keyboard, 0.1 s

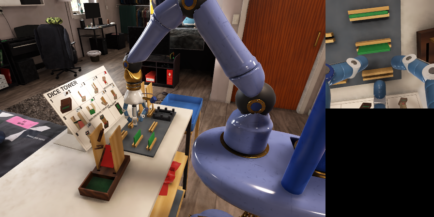R -123 461 717, -2 100 -8, -81 -6 -59, 36, tips 0 -26 146, 23 13 147, -23 13 147. Base. Camera 594, 0 49 87, 100 0 0

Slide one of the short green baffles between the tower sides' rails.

> d1 f3 w1 i1 q2
